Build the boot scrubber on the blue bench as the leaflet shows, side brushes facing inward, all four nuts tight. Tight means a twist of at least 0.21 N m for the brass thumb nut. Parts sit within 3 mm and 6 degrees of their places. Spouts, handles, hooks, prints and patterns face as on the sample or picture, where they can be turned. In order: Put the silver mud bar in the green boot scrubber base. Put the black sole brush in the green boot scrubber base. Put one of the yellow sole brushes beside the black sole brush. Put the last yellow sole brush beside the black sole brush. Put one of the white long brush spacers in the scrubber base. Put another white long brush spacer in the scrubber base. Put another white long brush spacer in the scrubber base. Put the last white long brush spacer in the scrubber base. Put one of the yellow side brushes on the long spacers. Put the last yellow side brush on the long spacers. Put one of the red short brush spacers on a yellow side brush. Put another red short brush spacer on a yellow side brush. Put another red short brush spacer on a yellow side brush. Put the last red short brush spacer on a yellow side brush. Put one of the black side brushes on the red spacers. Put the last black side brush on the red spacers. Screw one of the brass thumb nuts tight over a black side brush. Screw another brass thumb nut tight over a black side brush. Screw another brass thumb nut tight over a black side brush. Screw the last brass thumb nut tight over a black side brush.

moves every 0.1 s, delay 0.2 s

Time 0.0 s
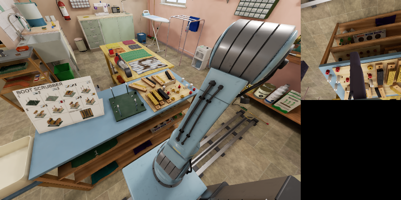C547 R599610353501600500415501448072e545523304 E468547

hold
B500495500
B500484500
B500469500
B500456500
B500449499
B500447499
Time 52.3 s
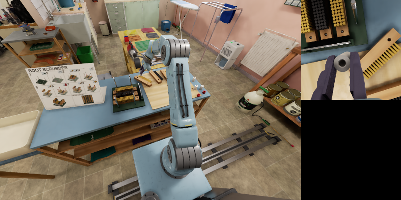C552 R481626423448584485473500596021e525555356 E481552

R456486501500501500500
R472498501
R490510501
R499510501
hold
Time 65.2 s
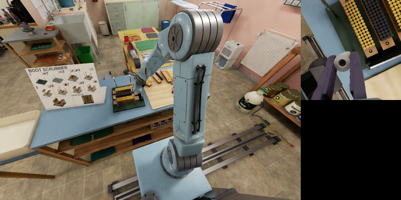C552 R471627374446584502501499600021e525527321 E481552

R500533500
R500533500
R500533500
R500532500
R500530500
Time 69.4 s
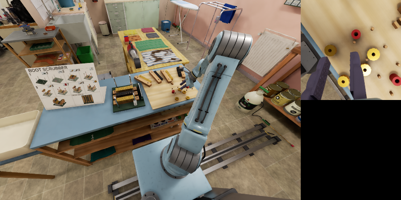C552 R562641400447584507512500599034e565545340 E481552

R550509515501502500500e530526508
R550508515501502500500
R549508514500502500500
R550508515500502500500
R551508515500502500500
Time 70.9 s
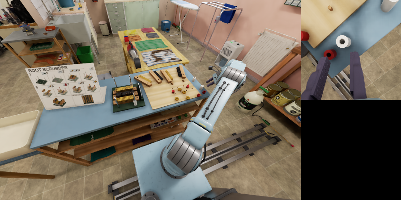C552 R619650416447584511519500598034e596584351 E481552

R486514503
R492517502
R497517500
R500515499
R500511499
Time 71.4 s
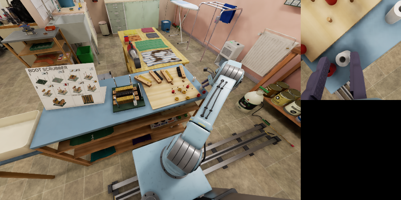C552 R612655418447584511519500598034e593582353 E481552

R500505498
R500502497
R500500498
hold
hold
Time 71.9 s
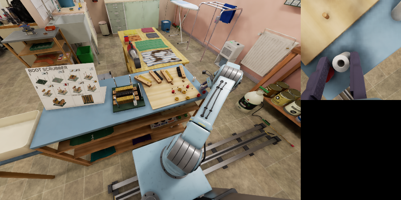C552 R611661417447584511519499598034e593584353 E481552

R500500500500501499466
hold
R500500500500500500500
hold
R500500500
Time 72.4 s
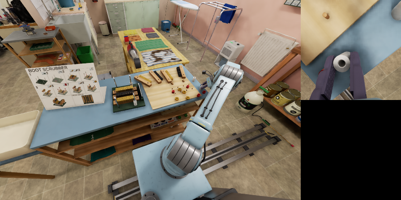C552 R611660417448584511520499598022e593583353 E481552

hold
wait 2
R500491500
R497482499
R484478495
R469480491
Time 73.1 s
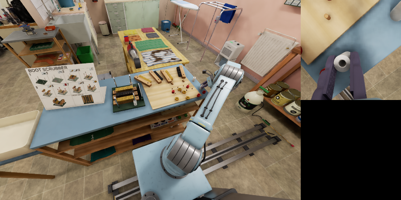C552 R611659417447584511520499598021e593583352 E481552

R457482487
R451484485
R449485484499501500500
R450486484e475465486
R450486485
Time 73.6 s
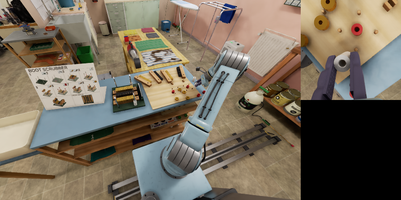C552 R591648411447584512520499598021e582563348 E481552

R449486485
R449486485500500500500
R451486484500501500500
R450486484
R449486485
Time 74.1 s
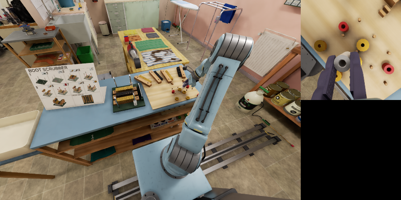C552 R563640403448584512522499598021e567546340 E481552

R450486485500501501500
R450485485
R450486484
R449486484
R449486484
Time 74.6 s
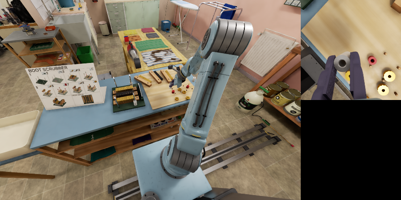C552 R535633394447584513523499597021e552534331 E481552

R450486485500501500500
R450486485
R449486484
R450486485
R450486485500501500500
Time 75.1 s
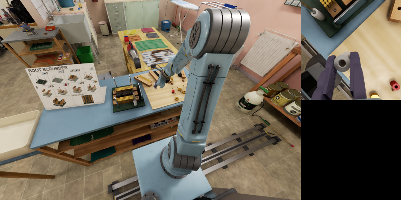C552 R507625386447584514524499597021e539527321 E481552

R451486485
R450486485
R451486486
R451486485500501500500
R450486484
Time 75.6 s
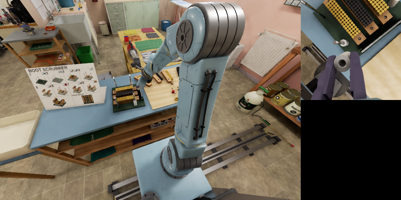C552 R479617378448584515525499597021e528523312 E481552

R450486485
R450488486
R452493485500501501500e485503501
R462510488
R477527494
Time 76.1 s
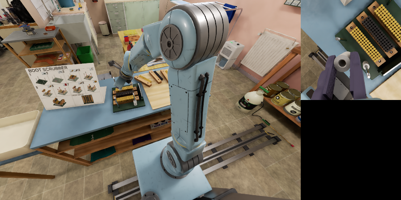C552 R451610370448584515526499596021e519522307 E481552

R489531497
R497523499
R501511500
hold
hold
